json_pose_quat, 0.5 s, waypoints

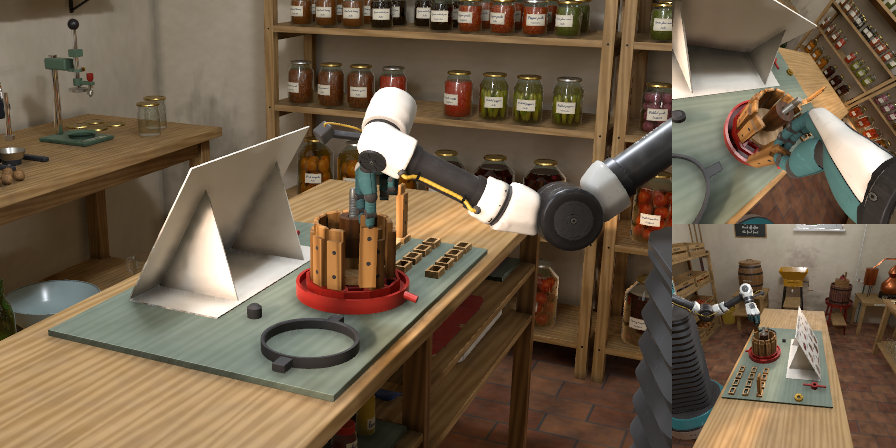R 579 -253 190, 0 -1 -100, 23 -97 1, 5, tips 15 36 124, 24 56 126, 7 56 126, -10 42 56, -22 42 51. Base. Camera 473 1258 639, 10 -95 -29, -99 -11 0
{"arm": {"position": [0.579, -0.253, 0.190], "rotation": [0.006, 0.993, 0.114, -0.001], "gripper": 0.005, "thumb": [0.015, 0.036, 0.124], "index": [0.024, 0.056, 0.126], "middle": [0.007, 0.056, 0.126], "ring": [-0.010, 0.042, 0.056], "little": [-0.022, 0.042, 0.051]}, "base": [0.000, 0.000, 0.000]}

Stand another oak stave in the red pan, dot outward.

{"arm": {"position": [0.594, -0.254, 0.188], "rotation": [0.005, 0.996, 0.090, 0.002], "gripper": 0.000, "thumb": [0.016, 0.045, 0.122], "index": [0.023, 0.050, 0.124], "middle": [0.006, 0.051, 0.124], "little": [-0.021, 0.041, 0.052]}}
